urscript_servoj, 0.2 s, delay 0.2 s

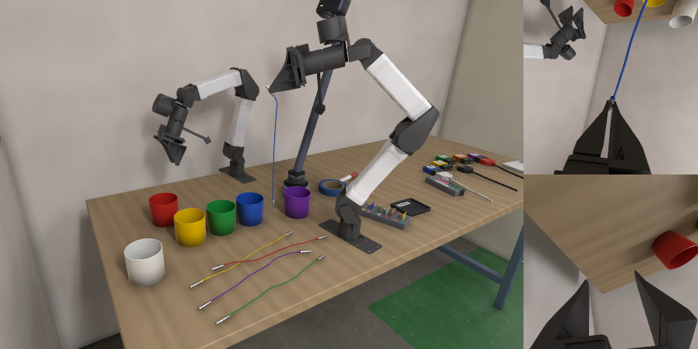R joints -7 -15 119 48 82 9, 339 -303 123, 47 8 -88, 19 96 19, 75. L joints 53 -31 79 57 99 5, 229 115 434, 70 -66 -26, 68 74 -5, 8. Camera 843 819 583, -59 -71 -39, -78 63 2
servoj([-0.1197, -0.2624, 2.0834, 0.8398, 1.4320, 0.1598]) # right
rq_move(0) # right
servoj([0.9191, -0.5399, 1.3786, 0.9968, 1.7275, 0.0948]) # left
rq_move(229) # left

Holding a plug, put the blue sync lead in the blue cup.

servoj([0.9909, -0.3390, 1.2036, 0.9986, 1.7006, 0.0806]) # left
rq_move(255) # left
